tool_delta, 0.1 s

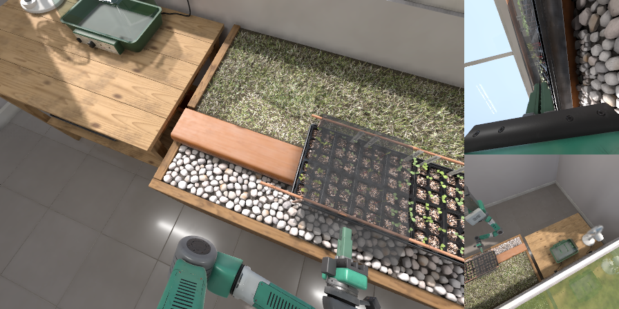R 302 547 -12, 36 17 92, -6 99 -16, 2. Base. Camera 632, 0 93 36, 100 0 0

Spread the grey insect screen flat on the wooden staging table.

R500474495495500500504 B500500500
